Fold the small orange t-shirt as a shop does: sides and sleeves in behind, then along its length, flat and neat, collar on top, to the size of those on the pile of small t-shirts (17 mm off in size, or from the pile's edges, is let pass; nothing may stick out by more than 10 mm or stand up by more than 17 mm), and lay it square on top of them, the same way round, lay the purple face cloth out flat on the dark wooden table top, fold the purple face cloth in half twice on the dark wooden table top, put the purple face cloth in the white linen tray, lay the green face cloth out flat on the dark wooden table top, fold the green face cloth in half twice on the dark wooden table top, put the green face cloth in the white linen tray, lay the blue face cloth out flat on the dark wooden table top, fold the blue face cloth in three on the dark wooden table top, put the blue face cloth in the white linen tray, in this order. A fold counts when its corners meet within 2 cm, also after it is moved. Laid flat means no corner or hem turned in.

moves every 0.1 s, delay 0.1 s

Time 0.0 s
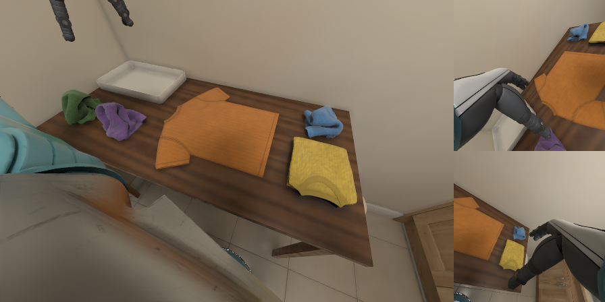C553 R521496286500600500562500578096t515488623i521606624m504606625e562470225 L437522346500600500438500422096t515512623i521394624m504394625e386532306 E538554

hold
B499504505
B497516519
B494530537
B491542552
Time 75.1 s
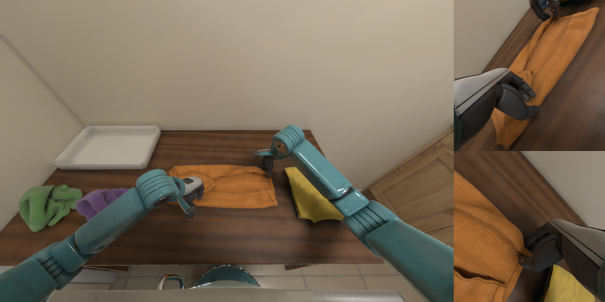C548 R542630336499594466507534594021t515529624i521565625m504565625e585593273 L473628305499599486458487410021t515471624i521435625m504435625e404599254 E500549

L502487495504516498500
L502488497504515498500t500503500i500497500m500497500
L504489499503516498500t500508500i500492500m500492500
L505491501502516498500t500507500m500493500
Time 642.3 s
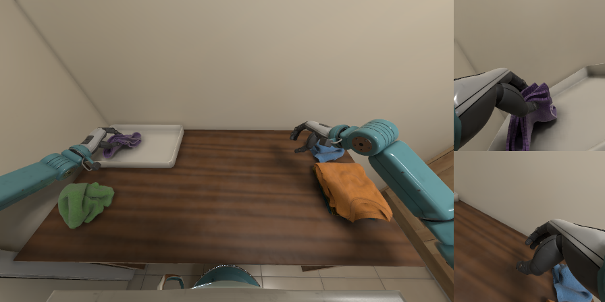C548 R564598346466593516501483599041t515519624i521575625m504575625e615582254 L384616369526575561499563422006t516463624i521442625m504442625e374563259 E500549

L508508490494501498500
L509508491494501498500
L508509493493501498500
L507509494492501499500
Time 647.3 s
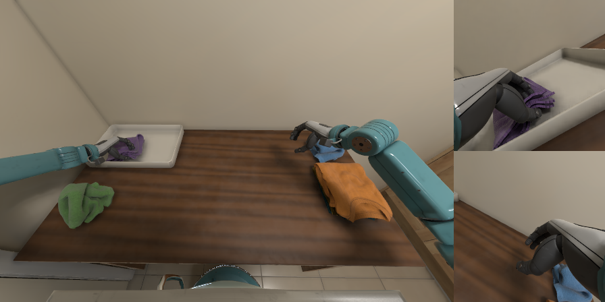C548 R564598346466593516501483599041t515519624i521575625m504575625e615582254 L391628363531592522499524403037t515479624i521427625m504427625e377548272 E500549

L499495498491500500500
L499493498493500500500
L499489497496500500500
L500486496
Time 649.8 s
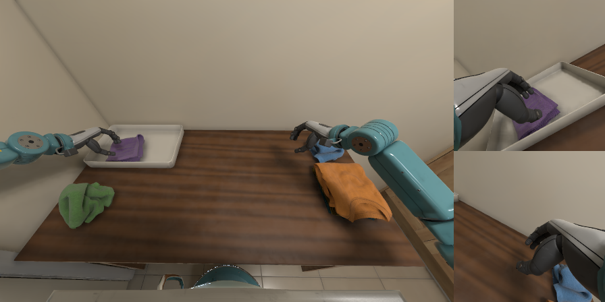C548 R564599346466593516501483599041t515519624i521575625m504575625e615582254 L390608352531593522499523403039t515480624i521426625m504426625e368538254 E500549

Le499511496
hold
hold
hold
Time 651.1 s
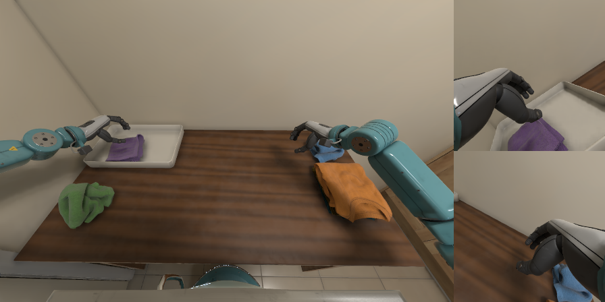C548 R564599346466593516501483599041t515519624i521575625m504575625e615582254 L402597363529585545490549413039t515480624i521426625m504426625e368543256 E500549

L539458525526497504500e508516515
L539455523525493503500e510519517
L536458518522488501500e513524518
L531465512516485499500e515528517
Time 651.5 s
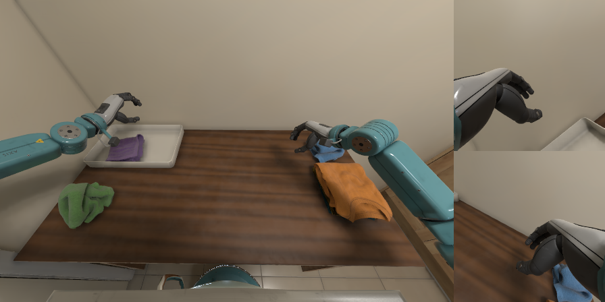C548 R564598346466593516501483599041t515519624i521575625m504575625e615582254 L418578374523564573490576436039t515480624i521426625m504426625e372548262 E500549

L523473506510483497500e517531515
L514483501505482495500e519534513
L505493496499480495500e520536509
L497503491493479494500e521538505
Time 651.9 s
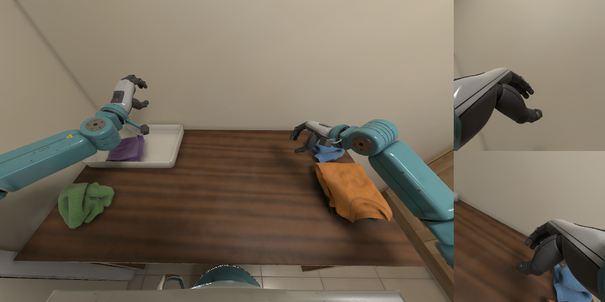C548 R564598346466593516501483599041t515519624i521575625m504575625e615582254 L428566377503551586509585449039t515480624i521426625m504426625e381565269 E500549

L490513485487480494500e522538500
L485523480482482495500e521537495
L483530475479484495500e521535491
L483535471477487495500e520532489
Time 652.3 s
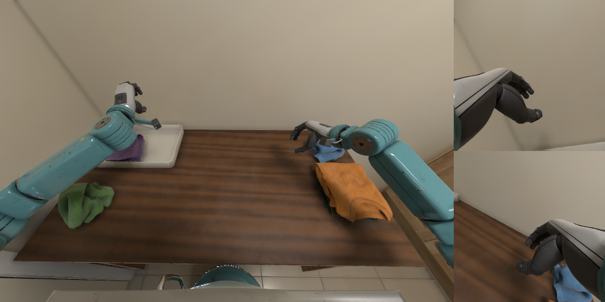C548 R564598346466593516501483599041t515519624i521575625m504575625e615582254 L423573370486568572531572438039t515480624i521426625m504426625e389580267 E500549

L484536468477490496500e519529487
L487535467477493496500e517526487
L489532468479495496500e516522487
L491527470481497496500e514518488
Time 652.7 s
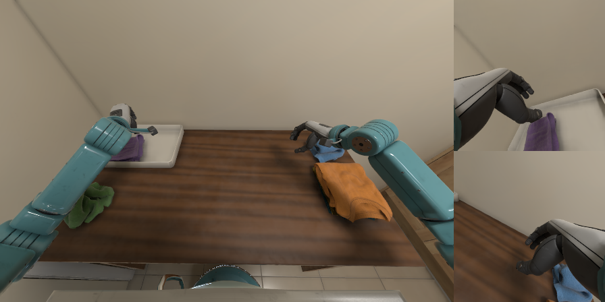C548 R564598346466593516501483599041t515519624i521575625m504575625e615582254 L416589356484589544544546423039t515480624i521426625m504426625e396591261 E500549

L493522474485498497500e511513490
L496517480488499498500e508509493
L498511487492499499500e505506496
L499505494e503503498
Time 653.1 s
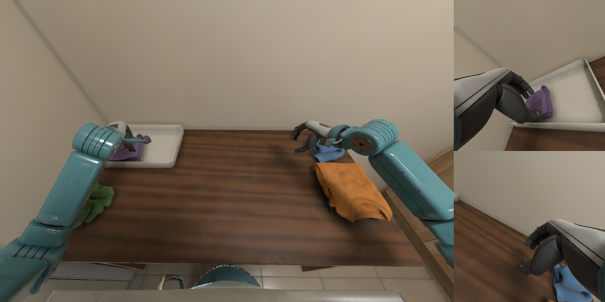C548 R564598346466593516501483599041t515519624i521575625m504575625e615582254 L414598345487596524547528416039t515480624i521426625m504426625e400595258 E500549

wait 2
L500500500
hold
Lt500503500i500498500m500498500
L500500502501497500500t500508500i500492500m500492500
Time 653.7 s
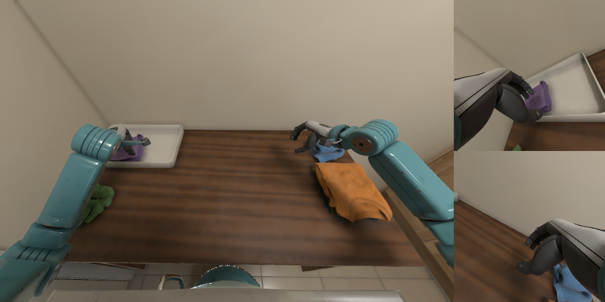C548 R564598346466593516501483599041t515519624i521575625m504575625e615582254 L414599344487596523547526416040t515480624i521426625m504426625e400596257 E500549

L500500505502494500500t500509500i500491500m500491500
L500502508504491501500
L500504510505489502500
L500506511506487502500
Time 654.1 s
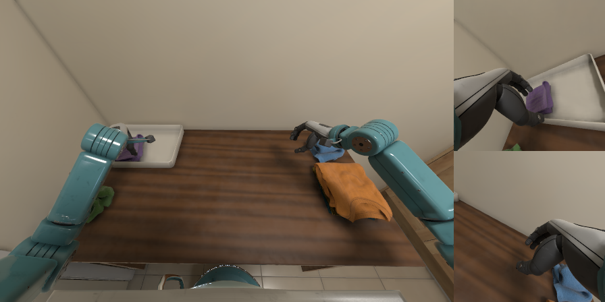C548 R564598346466593516501483599041t515519624i521575625m504575625e615582254 L413599347483595525557531424057t515489624i521417625m504417625e404597260 E500549

L499507512506486502500
L499508512506486502500
L499510512506487502500
L498511512506487502500
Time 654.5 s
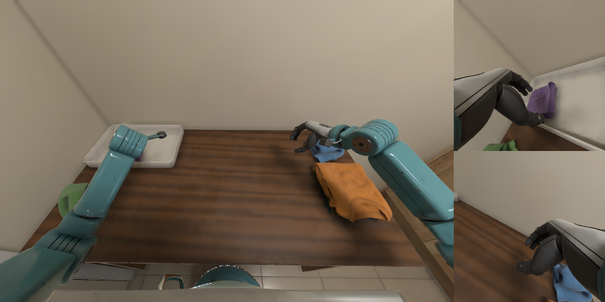C548 R564598346466593516501483599041t515519624i521575625m504575625e615582254 L413603352475592529570538439057t515489624i521417625m504417625e411599263 E500549

L498512512506487502500
L498513512506487502500
L497514512505487502500
L495517513503486502500
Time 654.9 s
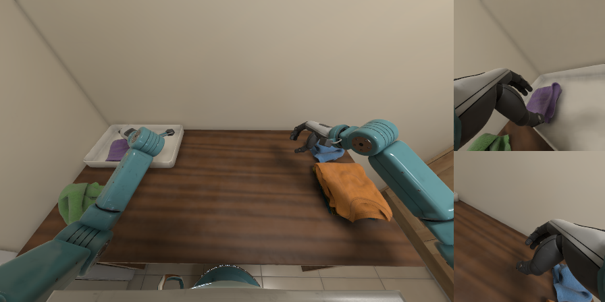C548 R564598346466593516501483599041t515519624i521575625m504575625e615582254 L412607357468589531578544454057t515489624i521417625m504417625e417599266 E500549

L494520513502486502500
L492524513502486503500
L490526513501486503500
L491523511501488502500
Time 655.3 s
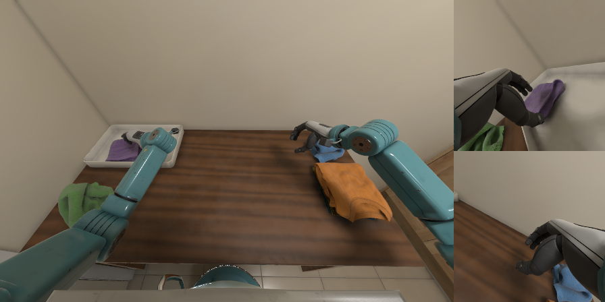C548 R564598346466593516501483599041t515519624i521575625m504575625e615582254 L408616362459587526583548473057t515489624i521417625m504417625e425598272 E500549

L493517508501492501500
L496510504500496501500
hold
L500500500500500500500
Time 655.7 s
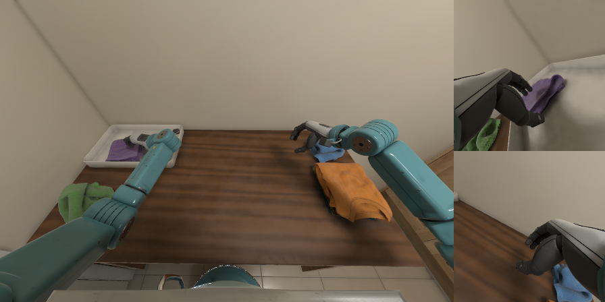C548 R564598346466593516501483599041t515519624i521575625m504575625e615582254 L406622365454586522585550482057t515489624i521417625m504417625e430594278 E500549

hold
hold
L496504499
L492507498
L489509497
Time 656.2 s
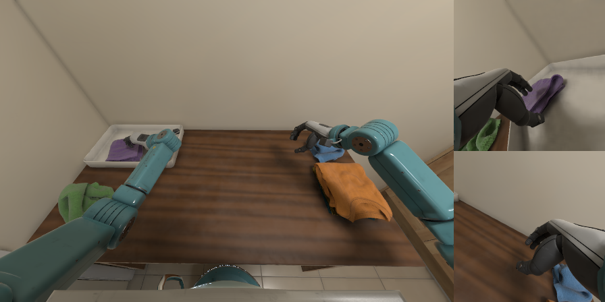C548 R564598346466593516501483599041t515519624i521575625m504575625e615582254 L405623364455586522585549482057t515489624i521417625m504417625e429595277 E500549

L490509497
L494506498
hold
hold
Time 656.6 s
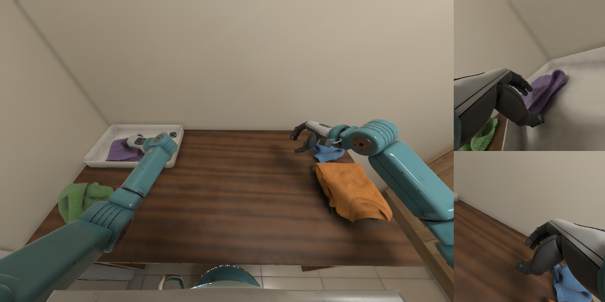C548 R564598346466593516501483599041t515519624i521575625m504575625e615582254 L402626363455586522585549482057t515489624i521417625m504417625e428596276 E500549

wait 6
L500501500
L500502500
L500503500
hold
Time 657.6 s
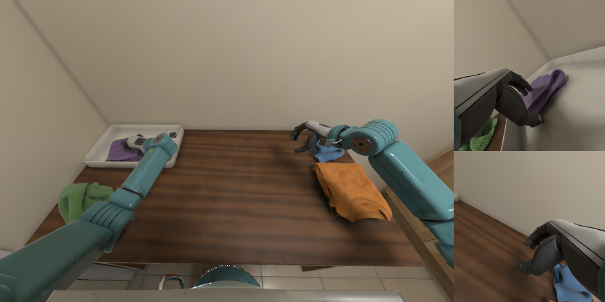C548 R564598346466593516501483599041t515519624i521575625m504575625e615582254 L402626363455586522585549482057t515489624i521417625m504417625e428596276 E500549

L500502500
L500502500
L500503500
L500503500
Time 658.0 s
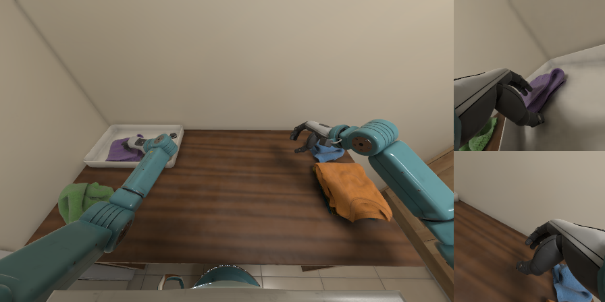C548 R564598346466593516501483599041t515519624i521575625m504575625e615582254 L402627363455586522585549482057t515489624i521417625m504417625e428596276 E500549

L500503500
L500503500
L500500500
hold
Lt501502500
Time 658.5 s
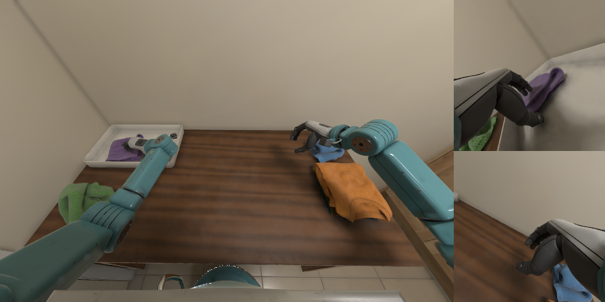C548 R564598346466593516501483599041t515519624i521575625m504575625e615582254 L402628363455586522585549482057t515489624i521417625m504417625e428596276 E500549

hold
hold
hold
L500500500
L500499500
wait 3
L497500500t500499500
L494500500
L493500500
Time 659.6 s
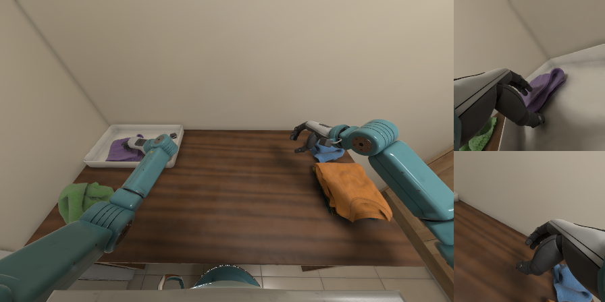C548 R564598346466593516501483599041t515519624i521575625m504575625e615582254 L401627363455586522585550482058t515490624i521417625m504417625e428596276 E500549

L493500500
L493500500
L494500500
L495500500
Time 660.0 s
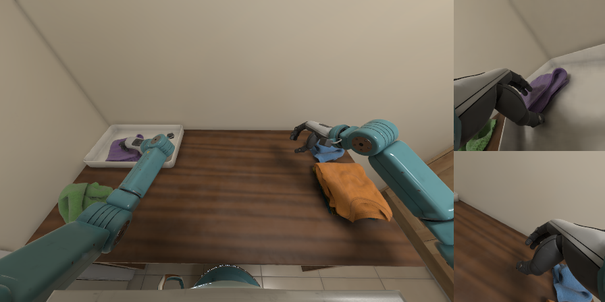C548 R564598346466593516501483599041t515519624i521575625m504575625e615582254 L398627363455586522585549482057t516489624i521417625m504417625e426596276 E500549

L496500500
hold
hold
hold
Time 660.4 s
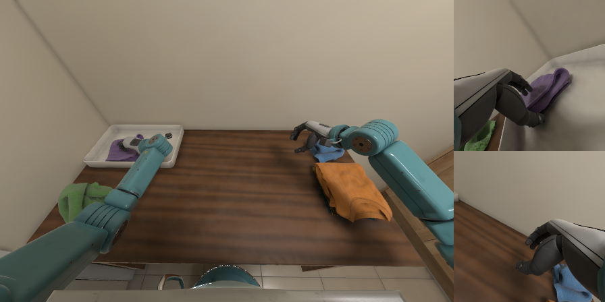C548 R564598346466593516501483599041t515519624i521575625m504575625e615582254 L397627363455586522585549482057t516489624i521417625m504417625e426595276 E500549

hold
L500499500
L500497500
L499495500
L499495500
L498495500
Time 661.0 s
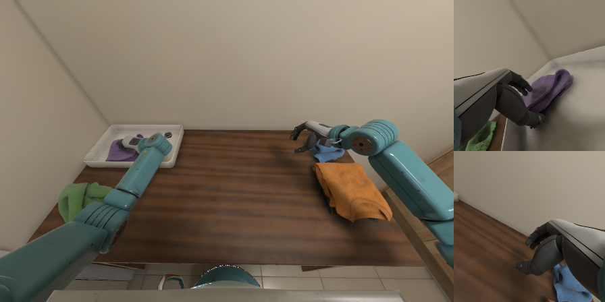C548 R564598346466593516501483599041t515519624i521575625m504575625e615582254 L397626363455586522585549482057t516489624i521417625m504417625e425595276 E500549

L498496500
hold
hold
hold
L501500499501500502500t500498500i500502500m500501500
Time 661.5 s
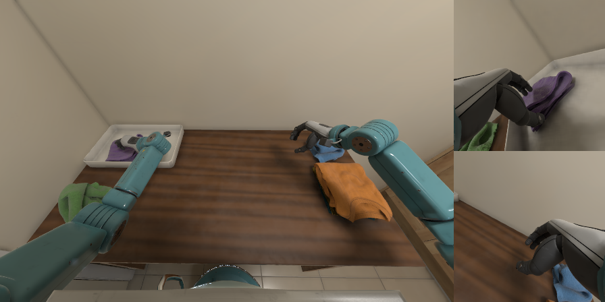C548 R564598346466593516501483599041t515519624i521575625m504575625e615582254 L396625363455586522585549482057t516489624i521417625m504417625e425595276 E500549

L502500498501500504500t500493500i500505500m500502500
L503500498501499504500t500495500i500505500m500505500
L503500499501499504500t499496500i500505500m500505500
L503500500501500504500t499496500i500505500m500505500
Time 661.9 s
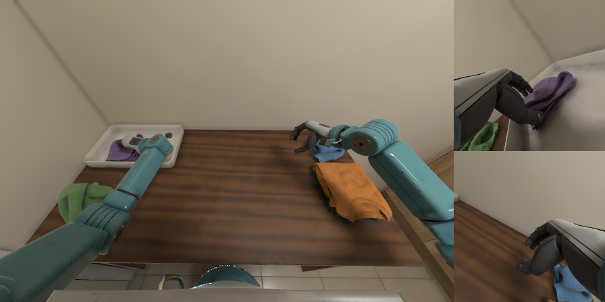C548 R564598346466593516501483599041t515519624i521575625m504575625e615582254 L397625363450583523582554483047t515484624i521422625m504421625e426596275 E500549

L503500499501500504500i500505500m500505500
L503500499501499504500t500496500i500505500m500505500
L503500499501499504500t500496500i500505500m500505500
L503501499t500496500i500505500m500505500
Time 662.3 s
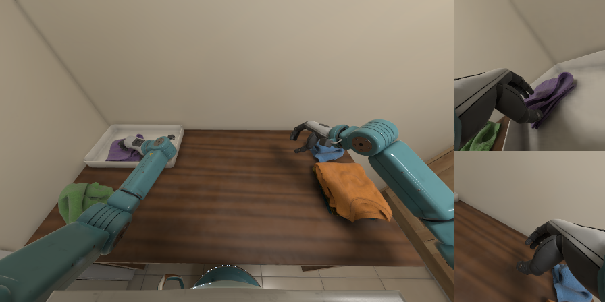C548 R564598346466593516501483599041t515519624i521575625m504575625e615582254 L398624363445580524579559485037t515480624i521429625m504427625e427596276 E500549

L502502499t500496500i500505500m500505500
L501502499t500496500i500505500m500505500
L502502500t500495500i500505500m500505500
L502502500t500495500i500505500m500505500
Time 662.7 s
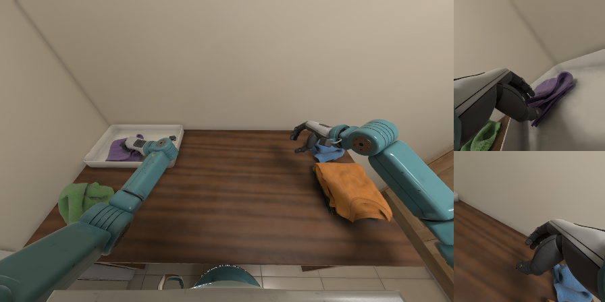C548 R564598346466593516501483599041t515519624i521575625m504575625e615582254 L399625362444579524579560485026t515475625i521435625m504434625e427596275 E500549

L502502500t500493500i500505500m500505500
L502503499i500505500m500505500
Lt500495500m500505500
Lt500498500i500501500m500501500
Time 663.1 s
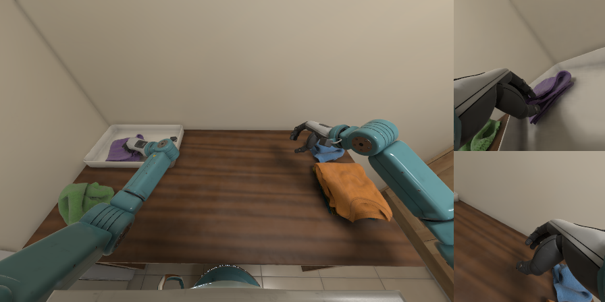C548 R564598346466593516501483599041t515519624i521575625m504575625e615582254 L399626362444579524579560485014t515469625i521440626m504439626e428596275 E500549

L501501500t500490497i500506498m500503498
Lt501482494i499511496m500506497
Lt501480493i499513495m500508497
Lm500506498
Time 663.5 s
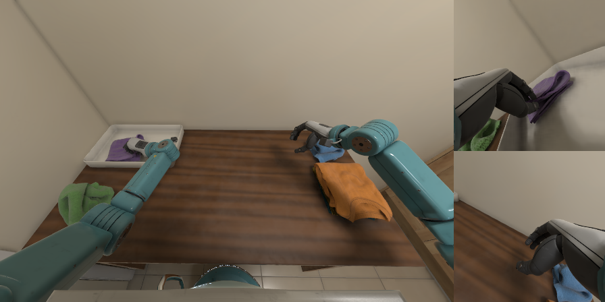C548 R564598346466593516501483599041t515519624i521575625m504575625e615582254 L400626362444579524579560485005t516463623i521444624m504442624e428596275 E500549

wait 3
Li499511496
Lt501484494
Li500512496
Lm501505499
hold
hold
Lt500484494i499512496m500505498
L500500499
L500498498i498512495
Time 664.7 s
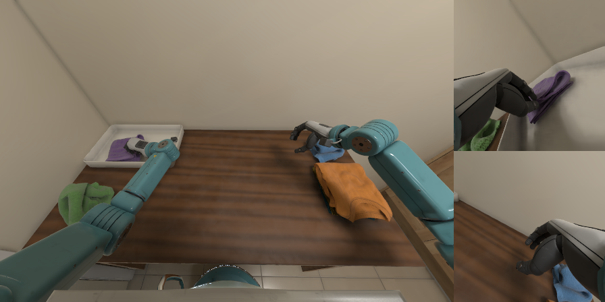C548 R564598346466593516501483599041t515519624i521575625m504575625e615582254 L400626362444579524579560485002t517462623i522446625m504445624e428596275 E500549

L499497496t500483494m500505498
L499496494
L500497493
L500497493i500513495
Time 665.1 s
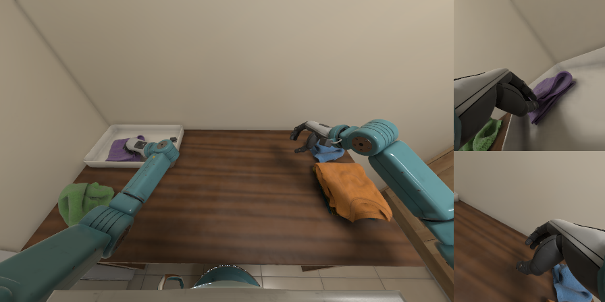C548 R564598346466593516501483599041t515519624i521575625m504575625e615582254 L399625360445580524579560485001t516461624i520445625m504445625e427598273 E500549

L500499493
L500500493m501506498
L500500495t501482493
hold
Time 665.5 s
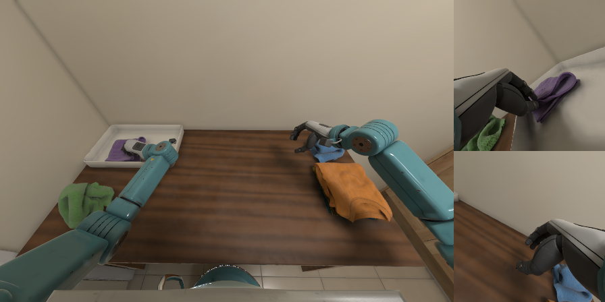C548 R564598346466593516501483599041t515519624i521575625m504575625e615582254 L399625357444580524579560485001t517461624i522446625m504446625e426599271 E500549

hold
Li498513495
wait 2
L500499500t500487495i499508496m500503498
Lt499496499i499501499m500499500
L500498501t499507500i499491500m500491500
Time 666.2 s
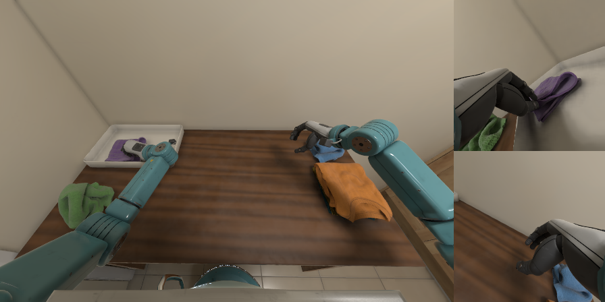C548 R564598346466593516501483599041t515519624i521575625m504575625e615582254 L399624357444579524579560485001t517462624i522446625m504446625e426599271 E500549

L500497501t498504500i499496500m500496500
L501497501t499509501i500491500m500492500
L502498500499500499500t499504500i500497500m500497500
L503498501499501498500t500508500i500492500m500493500
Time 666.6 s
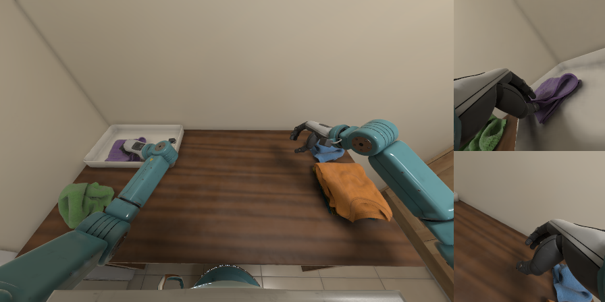C548 R564598346466593516501483599041t515519624i521575625m504575625e615582254 L399624357444580524579560485013t515467624i521440625m504439625e426599271 E500549

L504498501499501497500t500502500i500498500m500498500
L504497501499500497500t500506500i500494500m500494500
L504497501499500496500t500502500i500498500m500498500
L505496501499501495500t500508500i500493500m500493500
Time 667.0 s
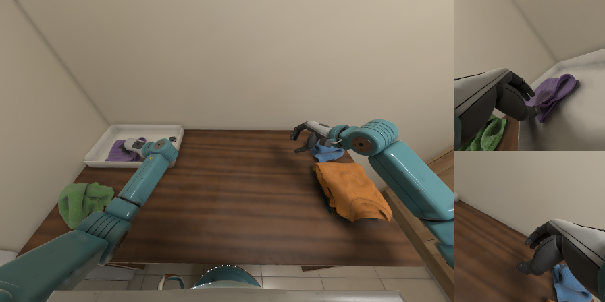C548 R564598346466593516501483599041t515519624i521575625m504575625e615582254 L401622358448582523581556483027t515474624i521432625m504432625e426599272 E500549

L507495500499501495500t500503500i500498500m500498500
L507493500499500495500t500506500i500494500m500494500
L507490501499500496500
L507487501499500496500
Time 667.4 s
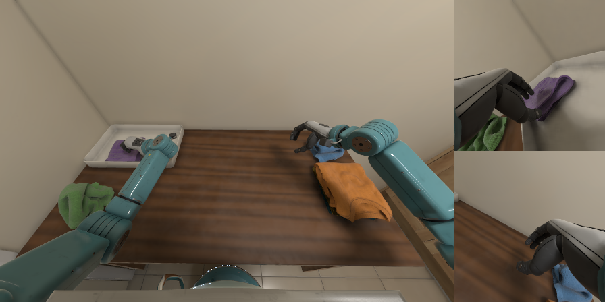C548 R564598346466593516501483599041t515519624i521575625m504575625e615582254 L404621358454586523584550482035t515478624i521428625m504428625e427599272 E500549

L507486501499501496500
L504491500499501497500
hold
L500500500
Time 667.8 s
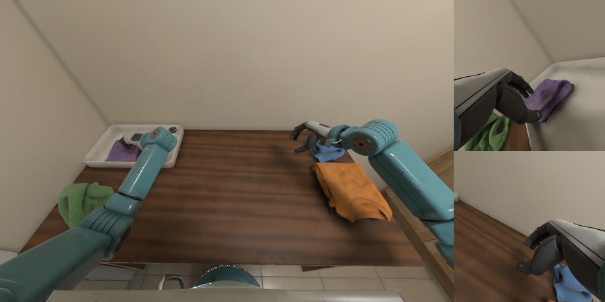C548 R564598346466593516501483599041t515519624i521575625m504575625e615582254 L407616358459588522587545480042t515481624i521425625m504425625e428598273 E500549

hold
hold
L502495499499502499500t500506500i500495500m500495500
L504489498499506498500t500508500i500492500m500492500
L506482496499510497500e487502493
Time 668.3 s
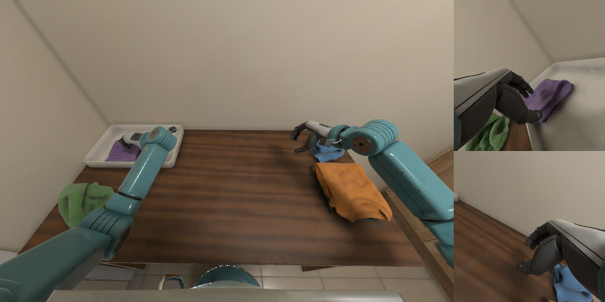C548 R564598346466593516501483599041t515519624i521575625m504575625e615582254 L407614358460589522587544478047t515484624i521422625m504422625e427598272 E500549

L507478495498513496500i500497500m500497500
L508479494498515495500
L508481493498515495500t501502500i500499500m500499500
L507483493497515495500t501507500i500493500m500493500
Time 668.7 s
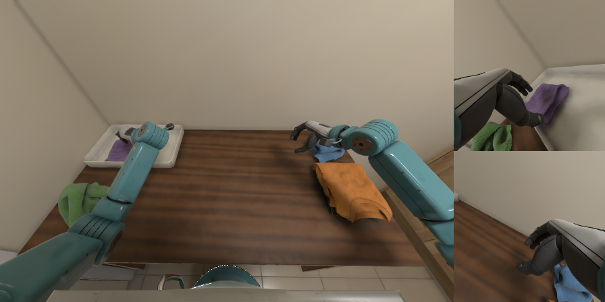C548 R564598346466593516501483599041t515519624i521575625m504575625e615582254 L410607356469591526584539463057t515489624i521417625m504417625e422599270 E500549

L506486493495514495500t500508500i500492500m500492500
L506487493495514495500t500506500
L506488492495514495500
L506489492495514494500
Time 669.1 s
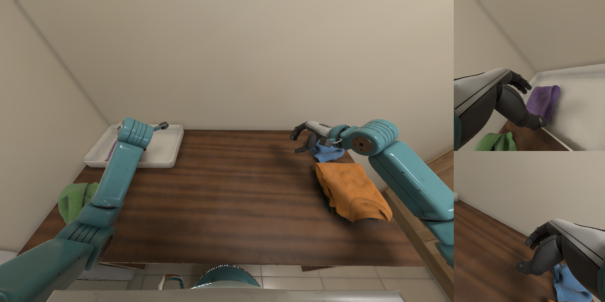C548 R564598346466593516501483599041t515519624i521575625m504575625e615582254 L413601353481595526577531444071t515496624i521410625m504410625e418599267 E500549

L505490491495514494500
L504492491495513494500
L504494490495513495500
L503496492496511496500
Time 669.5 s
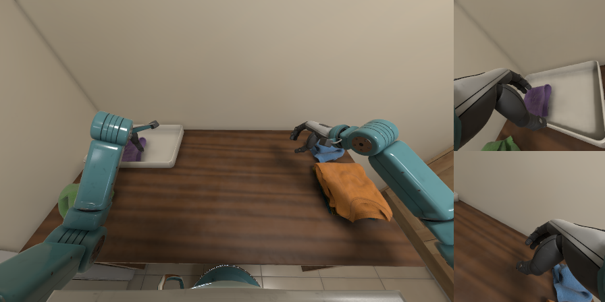C548 R564598346466593516501483599041t515519624i521575625m504575625e615582254 L416597349493597522566521428073t515497624i521409625m504409625e414598266 E500549

L502498494497508497500
L501499497498504498500
hold
hold
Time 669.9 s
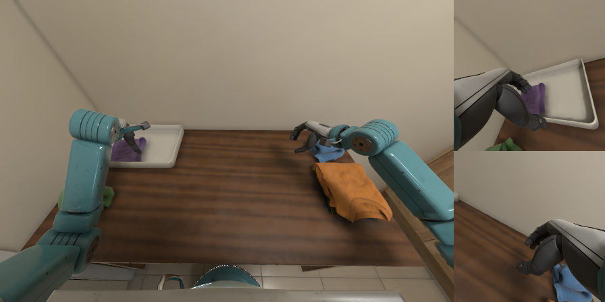C548 R564598346466593516501483599041t515519624i521575625m504575625e615582254 L417596346500598517557514419073t515497624i521409625m504409625e412598265 E500549

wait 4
L499501501
hold
hold
hold
